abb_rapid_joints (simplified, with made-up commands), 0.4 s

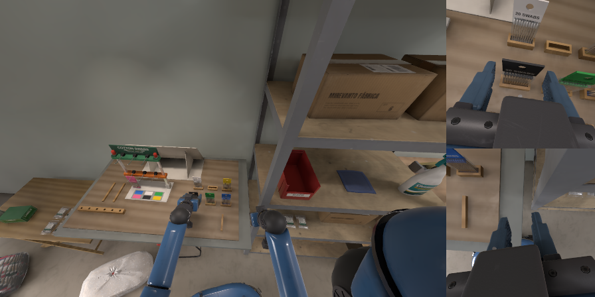R joints 2 -23 134 -1 -82 0, 388 -231 940, 48 -3 -88, -5 -100 1, 31. L joints -19 -1 95 -4 -45 5, 576 55 887, 74 -20 -64, -27 -96 0, 68. Torso joints 743. Base. Head -12 44. Camera 111 -17 1673, 71 -14 -69, -20 -98 0
T_ROB_R: MoveAbsJ [2.3,-23.1,133.9,-0.7,-82.1,0.4], v10, fine, tool0;
T_ROB_R: g_MoveTo 31.2;
T_ROB_L: MoveAbsJ [-19.1,-1.0,95.4,-4.0,-44.5,5.1], v10, fine, tool0;
T_ROB_L: g_MoveTo 68.1;
Set_torso [742.6];
Set_base [0.0,0.0,0.0];
Set_head [-11.6,43.7];

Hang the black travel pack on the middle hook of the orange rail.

T_ROB_L: MoveAbsJ [-19.0,1.4,90.6,-3.9,-42.1,5.1], v50, fine, tool0;
Set_base [-0.1,-0.1,0.0];
